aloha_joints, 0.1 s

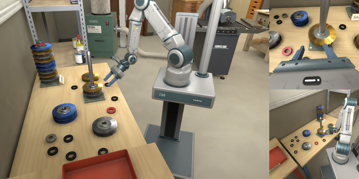R joints 118 41 15 137 125 41 -5, 92 -448 115, 51 -58 -63, -75 -66 0, 70. Torso joints 508. Base. Camera 1102 28 730, -82 -23 -52, -28 96 1
[2.067, 0.723, 0.266, 2.390, 2.176, 0.712, -0.085, 0.63, 0.508, 0.000, 0.000, 0.000]

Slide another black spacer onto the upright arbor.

[2.026, 0.817, 0.204, 2.456, 2.237, 0.818, -0.244, 0.63, 0.508, 0.000, 0.000, 0.000]
